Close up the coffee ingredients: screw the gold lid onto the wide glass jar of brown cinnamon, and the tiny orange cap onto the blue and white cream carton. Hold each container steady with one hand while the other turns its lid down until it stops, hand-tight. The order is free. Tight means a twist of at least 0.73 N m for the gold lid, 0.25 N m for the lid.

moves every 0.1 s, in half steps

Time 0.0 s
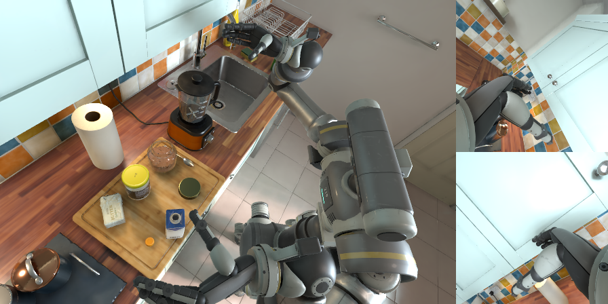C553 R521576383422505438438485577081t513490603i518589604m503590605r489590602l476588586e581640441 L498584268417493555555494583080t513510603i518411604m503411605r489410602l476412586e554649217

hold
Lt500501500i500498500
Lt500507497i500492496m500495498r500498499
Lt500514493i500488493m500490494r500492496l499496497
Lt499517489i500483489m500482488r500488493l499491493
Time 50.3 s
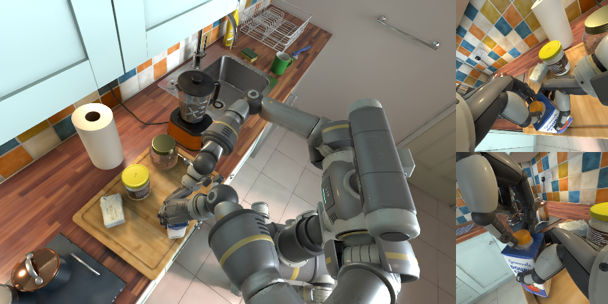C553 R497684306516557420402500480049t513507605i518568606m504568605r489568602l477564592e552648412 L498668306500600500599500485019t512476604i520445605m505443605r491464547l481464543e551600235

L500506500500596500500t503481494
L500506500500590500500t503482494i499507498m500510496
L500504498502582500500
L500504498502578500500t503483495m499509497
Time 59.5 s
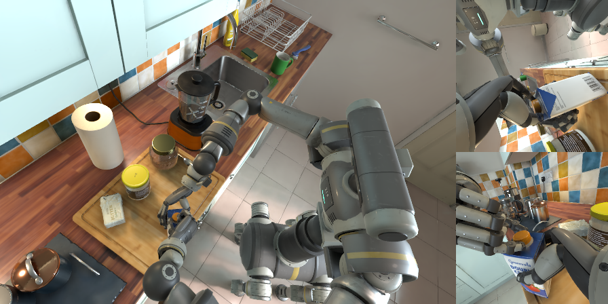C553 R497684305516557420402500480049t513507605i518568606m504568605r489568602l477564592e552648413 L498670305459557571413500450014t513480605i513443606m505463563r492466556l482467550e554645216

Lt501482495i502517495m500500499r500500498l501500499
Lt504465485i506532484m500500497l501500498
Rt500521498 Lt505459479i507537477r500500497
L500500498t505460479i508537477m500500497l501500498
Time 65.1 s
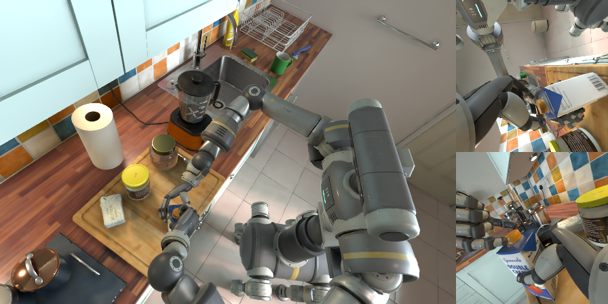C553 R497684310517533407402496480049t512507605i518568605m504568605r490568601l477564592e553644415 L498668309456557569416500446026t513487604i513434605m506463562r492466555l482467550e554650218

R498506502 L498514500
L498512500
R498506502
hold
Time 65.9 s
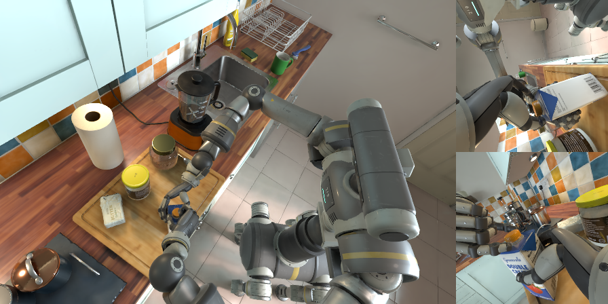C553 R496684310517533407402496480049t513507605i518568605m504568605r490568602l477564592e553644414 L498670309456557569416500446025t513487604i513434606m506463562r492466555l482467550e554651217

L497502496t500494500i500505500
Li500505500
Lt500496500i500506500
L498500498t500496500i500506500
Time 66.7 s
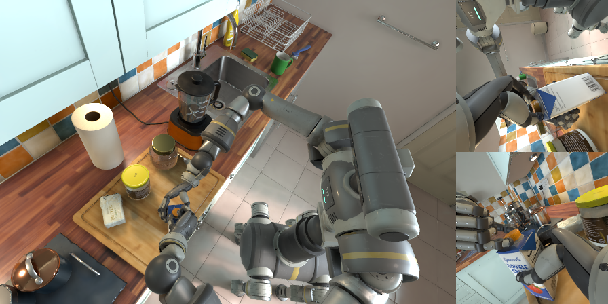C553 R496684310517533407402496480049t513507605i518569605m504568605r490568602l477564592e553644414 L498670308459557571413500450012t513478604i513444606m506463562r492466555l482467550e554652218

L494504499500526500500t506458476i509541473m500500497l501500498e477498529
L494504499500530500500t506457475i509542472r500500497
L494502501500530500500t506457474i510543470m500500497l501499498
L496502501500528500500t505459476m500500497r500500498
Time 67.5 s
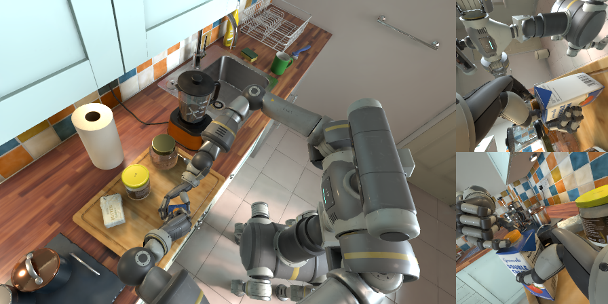C553 R497684310517533407402496480049t513506605i518568605m504568605r490568602l477564592e553644414 L497670308483557580402500479009t513474603i512442605m506463555r492466550l482467545e545652230

hold
hold
L498500500500508500500m500499499r499499498l500499499
L496500501500520500500
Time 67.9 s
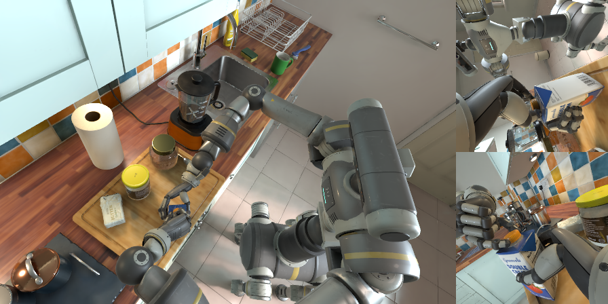C553 R497684310517533407402496480049t513507605i518568605m504568605r490568602l477564592e553644414 L497670308485557581402500481009t513474603i512442605m506463554r492466549l482467544e545652230

L494502503500528500500
R498504502500500498500 L496502503500530500500e475486543
L498502502500528500500
L498502502498526500500t503463478i511547468r500499499l500499499
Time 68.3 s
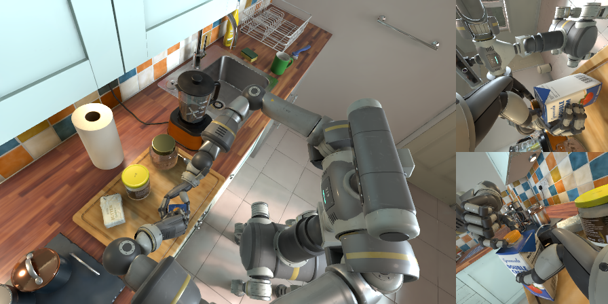C553 R496684310517533407402496481049t513506605i518568605m504568605r490567602l477564592e553644415 L497670308502557582400500503008t515473603i512441605m506462553r491465547l482466543e540649239

L498502502498518500500
hold
L502502502500504498500
hold
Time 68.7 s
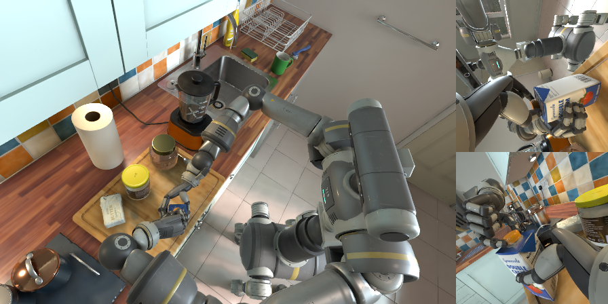C553 R496684310517533407402496481049t513506605i518568605m504568605r490567602l477564592e553644415 L497670308507558582400500508008t515473603i512441605m506462553r491464547l482465543e539649243

hold
L499502504500512500500
L499502504500522500500
L499502506500520498500t502464479r500499500
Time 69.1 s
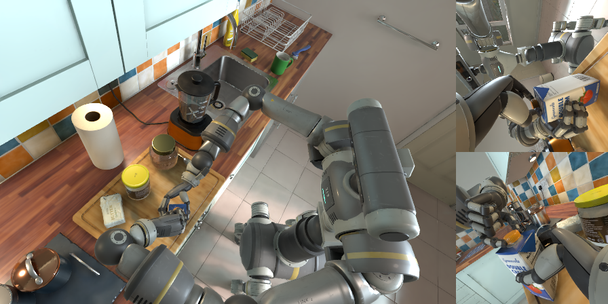C553 R496684310517533407402496481049t514506605i518568605m503567604r490567602l477564592e553644415 L496670309513557581401499517008t516472603i512441605m506462553r491464547l482465543e537648246

Rt498522497m500496500 L501502504500510498500
Lt500465480i511548467
hold
hold
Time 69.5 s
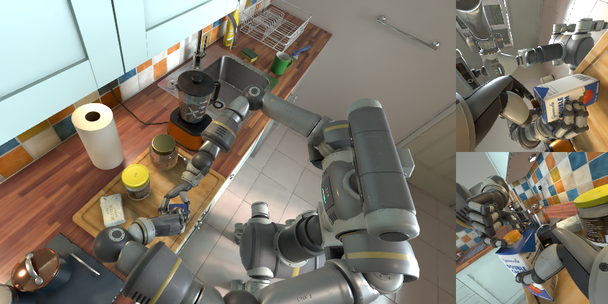C553 R496684310517533407402496481049t514506605i518568605m504567605r490567602l477564592e553644415 L496670309515557580402500518008t515472603i512441605m506462553r492464547l482465543e536648249

L503504504500510500500e494484513
L503504506500518500500e488456524
L501502506500516498500
Lt499466480e494480513
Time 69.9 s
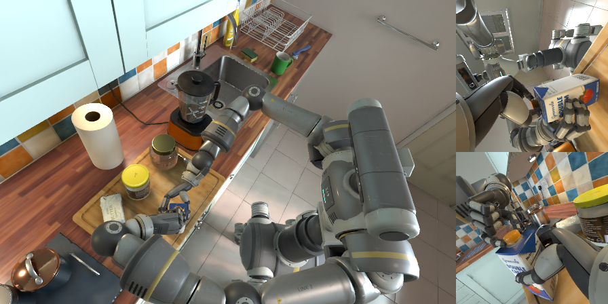C553 R496684311516533407402496481050t514505605i518567605m504567605r490567602l477564592e553645415 L496670309521557579403500526008t515472602i512440605m506462553r492464547l482465543e535642252

Re495488495 L502504500
hold
Lt499467481i510549466
L500500500500500500500
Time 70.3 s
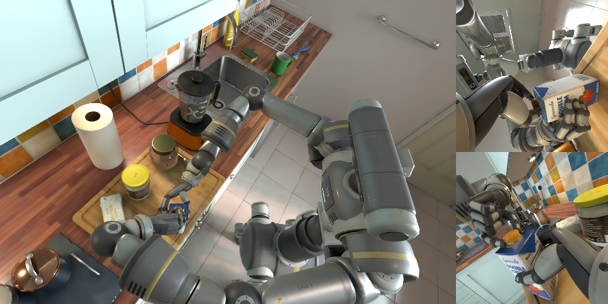C553 R496685310516533407402496481050t514505605i518567605m504567605r490567602l477564592e553644415 L496670309521557579403500526007t515471602i512440605m506462553r492464547l482465543e535641252

hold
Rt496523497i500491499r499499500l501500500
hold
L500500500500500500500
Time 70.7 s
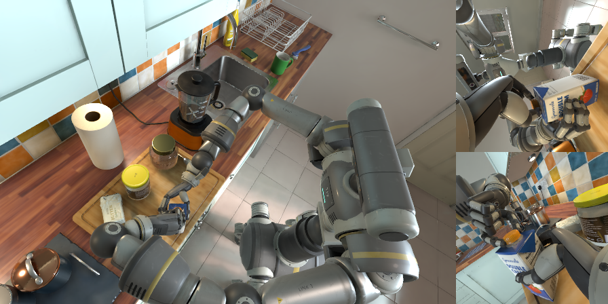C553 R496685310516533407402497481050t514506605i518568605m503567605r489567602l477564592e553644415 L496670309520557579403499525007t515471602i512440605m506462553r492464547l482465543e535641252

Lt498467482
hold
hold
hold
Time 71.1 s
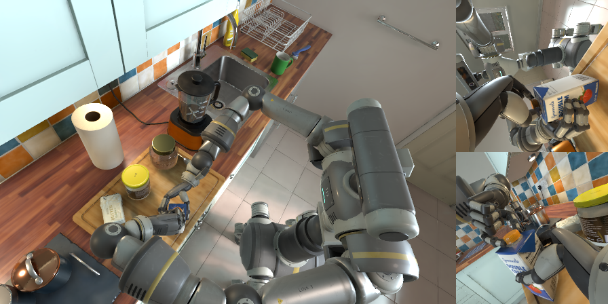C553 R496685310516533407402497481049t514506605i518568605m503568605r489567602l477564592e553644415 L496670309519557580403499524007t515471602i512440605m506462553r492464547l482465543e535641251

L500500500500500500500
hold
Lt497468482i510550464
hold
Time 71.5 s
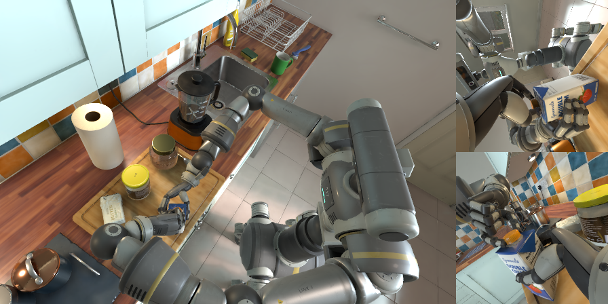C553 R496685310516533407402497481049t514506605i518568605m503568605r489567602l477565592e553644415 L495670309518557580403499523007t514471602i512439605m506462553r492464547l482465543e535641251

Rt495522497m501496500r501498500l499499500 Lt497478490i506538482
Lt499495498i501510498
Lt501500500i500499500
Lt500499500
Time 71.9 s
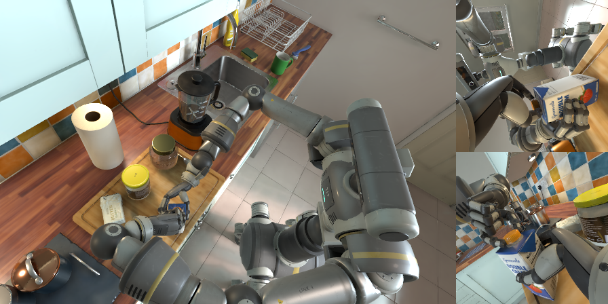C553 R496685310517533407402497481049t513506605i518568605m504568605r490567602l476565592e553644415 L496670309518557580403499523010t516473603i512438605m506462553r492464547l482465543e535641251

Lt499500500i500499500
Li500499500
Lt499503500i500497500
Lt498512501i501493500m500501503r500501503l500501503
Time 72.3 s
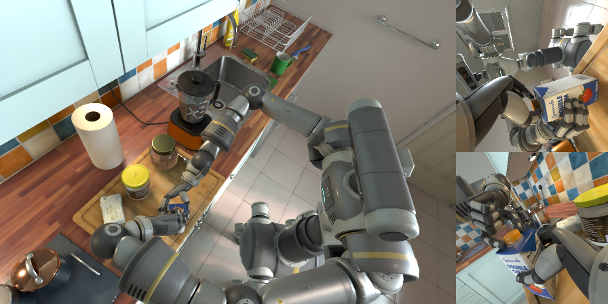C553 R496685310517533407402497481049t513506605i518568605m504568605r490568602l476565592e553643414 L496670309519557580403499524013t515474603i512435605m506462553r492464547l482465543e535640251

Lt497520501i501490500m500501506
Lt498520501i501489500m500502506r500502506l501502505
Lt499515501i500490500m499500505r500500503l500500503
Li500495500m499500504r500500503
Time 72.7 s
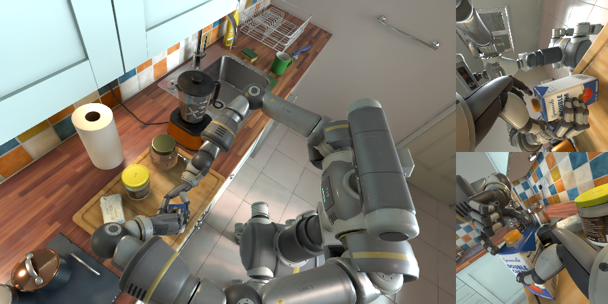C553 R496685310517533407402497481049t513507605i518568605m504568606r490568602l476565592e553643414 L496670309519557580403499524037t513494604i513424606m506464559r492465552l482466547e535641251

Rt497521497i499490499m500494499r500498500l501498500 Li500499500r500500502l500500501
Li500502500l500500501
Li500502500r500500502
Lr500500501l500500501
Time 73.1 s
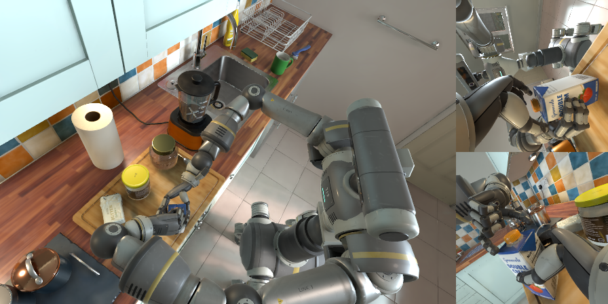C553 R496685310517533407402497481049t513507605i518568605m504568605r490568602l477565592e553643414 L496670309519557580403499524041t513498605i513424606m505464562r492465554l481466548e535641251

Rt498514499i500493500m500496500r500498500l501499500
Rt499503500i500498500m500499500r500499500l500499500 Lr500501501
Rt500499500i500501500m500501500r500501500l500501500
hold
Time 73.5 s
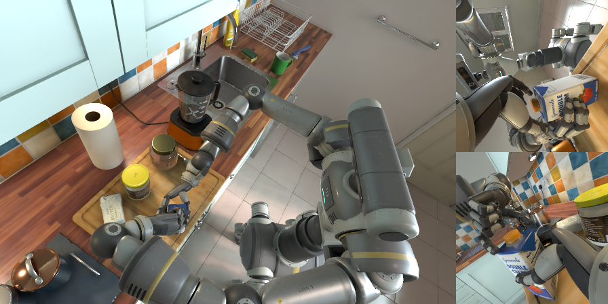C553 R496685310517533407402497481053t514505605i518570605m504569606r490569602l477565592e553643414 L496670309519557580403499524041t513498605i513424606m505464562r492466555l481466549e535641251

Rt499500500i500501500m500501500r500501500l500502500 Ll501501501
Rt499500500i500501500m500501500r500502500
Rt499497500i500504500m500504500r500504500l500504500
R500498500t499493500i500508500m500508500r500509500l500509500
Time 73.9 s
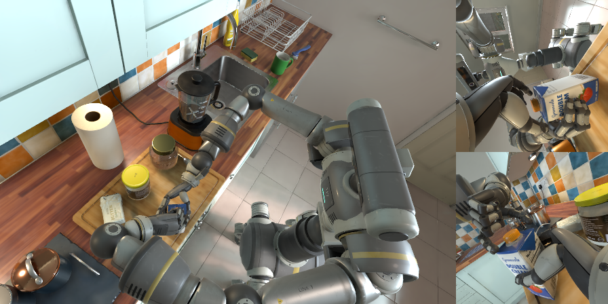C553 R496685310517533407402497481055t513503605i518571605m504571606r490571602l477568592e553643414 L496670309519557580403499524041t513498605i513424606m505464562r492466555l482467550e535641251

Rt499490500i500510500m500511500r500511500l500512498
Rt500490500i500511500m499512500r500511500l500512496
Rt500491498i500511499m499512499r500509500l500512495
Rt500492496i500510497m499511498r500512499l500511494
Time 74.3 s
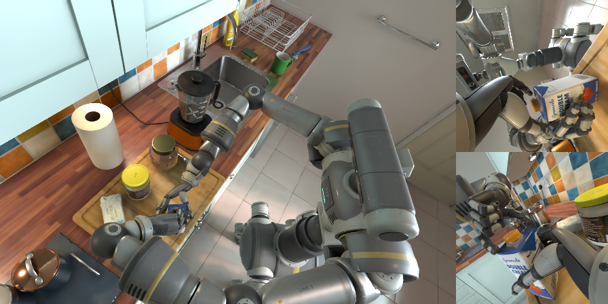C553 R496685310517533407402497481081t513492604i518585605m503585606r490583602l477580590e553643414 L496670309519557580403499524041t513498605i513424606m505464562r492466555l482467550e535640251

Rt500491495i500510495m500511496r500513496l499513492
Rt500493497
hold
Rl499505496
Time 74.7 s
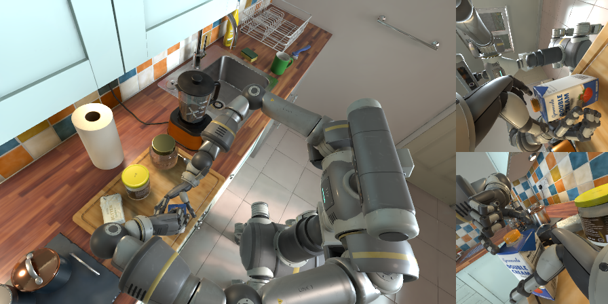C553 R496685310517533407402497481081t513483600i518592603m503595602r490596599l477590584e553643414 L496670309519557580403499524041t513498605i513424606m505464562r492466555l482467550e535641251

Rl499503498
Rt501500500l499503498
Rt500500499l499503498
Rl500501499
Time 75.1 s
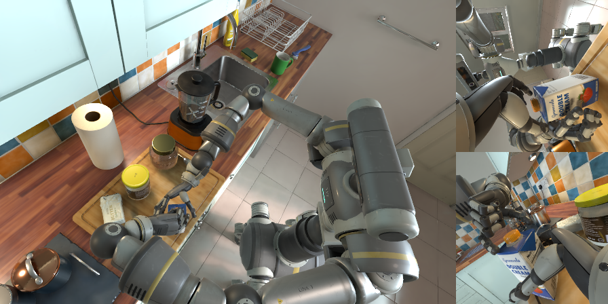C553 R496685310517533407402497481081t513483600i518592603m503596602r490596598l476594582e553643414 L496670309519557580403499524041t513498605i513424606m505464562r492466555l482467550e535641251

Ri500503498
Ri500503498
Ri500503498
L504498499500504500500
L505494495500506498500
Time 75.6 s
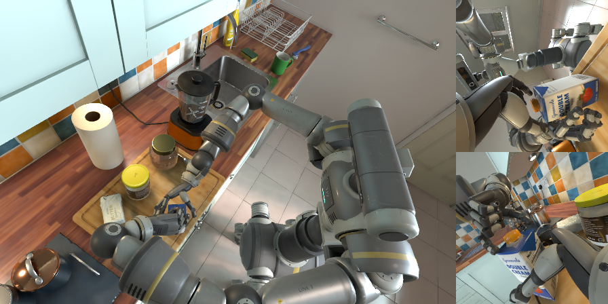C553 R496685310517533407402497481081t513483599i518592603m503596602r490596598l476593582e553643414 L496670309519557580403499524041t513498605i513424606m505464562r492466555l482467550e535640251

L504484487
L500474476500498500500e505478481
L499466462500490500500e511478461
L504460453500484500500e518494444
